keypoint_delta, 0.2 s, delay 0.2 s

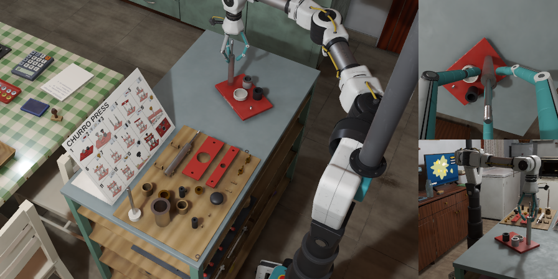R 89 1288 1447, 0 100 0, 63 0 77, 32, tips 0 -22 199, 19 11 199, -20 11 199. Base. Camera 1461, 0 78 62, 100 0 0

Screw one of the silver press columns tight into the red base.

R499500500553499488448500513t500501500i500501500m500500500 B500500500
